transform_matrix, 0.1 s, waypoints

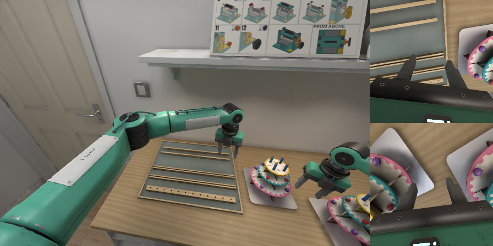R 530 -417 88, 4 11 -99, -39 -91 -12, 60. L 642 -113 130, -4 -8 -100, -31 -95 9, 60. Base. Camera 144 11 616, 82 13 -55, 15 -99 0
right matrix: 0.920 -0.390 0.044 0.530 -0.393 -0.913 0.107 -0.417 -0.002 -0.116 -0.993 0.088; gripper: 0.060
left matrix: 0.949 -0.313 -0.037 0.642 -0.315 -0.945 -0.083 -0.113 -0.009 0.090 -0.996 0.130; gripper: 0.060
base: 0.000 0.000 0.000

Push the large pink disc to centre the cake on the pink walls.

right matrix: 0.916 -0.399 0.042 0.530 -0.401 -0.910 0.106 -0.417 -0.004 -0.114 -0.993 0.089
left matrix: 0.928 -0.370 -0.041 0.634 -0.372 -0.923 -0.097 -0.166 -0.002 0.105 -0.994 0.110
base: 0.001 0.001 0.000
